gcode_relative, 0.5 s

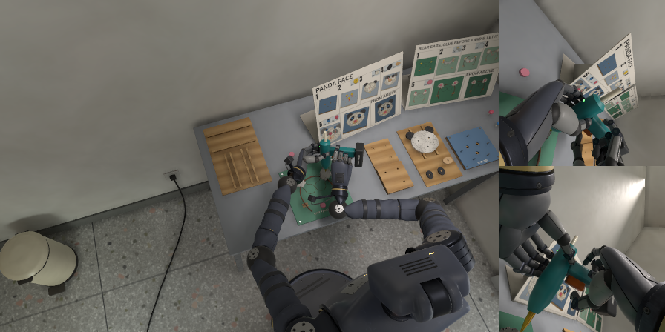R 543 -278 144, 65 -65 -39, 45 -9 89, 41, tips 15 8 118, 15 85 119, 6 43 74, -10 40 66, -21 39 60. L 585 -241 141, -20 -98 4, -86 20 46, 35, tips 15 -24 124, 22 -74 126, 4 -75 125, -13 -76 122, -28 -71 109. Base. Camera 181 314 1440, 35 -19 -92, -50 -87 -1

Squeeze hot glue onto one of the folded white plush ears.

T1 G91 G1 X5.0 Y-5.9 Z-2.9 A0.0 B0.0 C0.0 S40.8
T2 G91 G1 X0.0 Y0.0 Z0.0 A0.0 B0.0 C0.0 S20.1
T2 M100 (thumb) 2.1 0.3 -0.9
